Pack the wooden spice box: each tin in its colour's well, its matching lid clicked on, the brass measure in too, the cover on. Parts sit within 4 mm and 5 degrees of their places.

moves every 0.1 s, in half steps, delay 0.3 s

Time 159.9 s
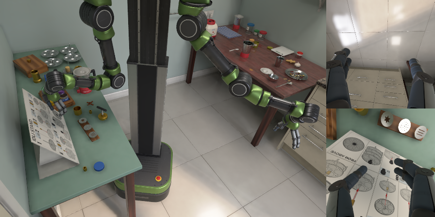C541 R370709471500600501590500456060t500461645i512538647m488538647e439684523 L685722454513599494463511592126t500575645i512426647m488426647e606651475

R593526403498448499500
R595530407498448499500
R599536410498450499500
R601538414498450499500
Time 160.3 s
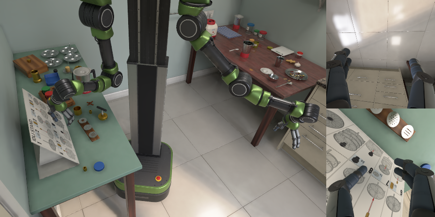C541 R383711454500600501598500482060t500461645i512538647m488538647e434684524 L685721454513599494463511592126t500575645i512426647m488426647e606651475

R604542417498450499500
R605546420498450499500
R605550423498448499500
R604552427498448499500
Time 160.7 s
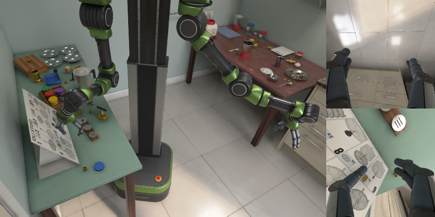C541 R399716439500600501599500511060t500461645i512538647m488538647e430684522 L685722454513599494463511592126t500575645i512426647m488426647e606651475

R603556431500448497500
R599560436500450497500
R585560445498454496500
R564556459497460498500
